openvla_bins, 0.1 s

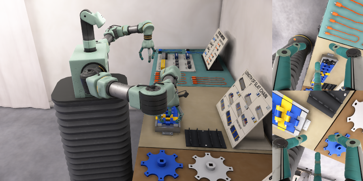R 168 141 1175, 4 89 46, -14 46 -88, 65, tips 0 -41 143, 35 20 143, -35 20 144. L 90 -240 1764, 4 89 45, 77 -31 55, 72, tips 0 44 146, 38 -22 147, -38 -22 146. Base. Camera 807, -4 -89 -45

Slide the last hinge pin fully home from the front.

128 130 116 128 125 126 117 128 128 128 128 128 128 128 128 128 128 128 128 128 128 128 130 128 128 128 128 128 128 128 128 128 128 128 128
